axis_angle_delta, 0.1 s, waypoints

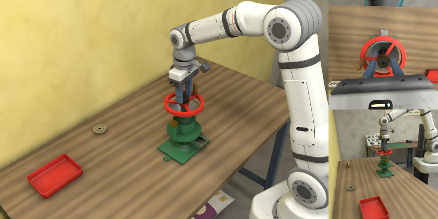R 167 -486 1057, 0 1 -100, 90 43 0, 43. Base. Camera 644 321 1709, -35 -72 -60, -89 46 -3

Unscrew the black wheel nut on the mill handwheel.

position: 0.0 0.0 -0.2; rotation: -0.04 -0.02 1.00 0.3; gripper: 0.0
base: 0.1 0.0 0.0
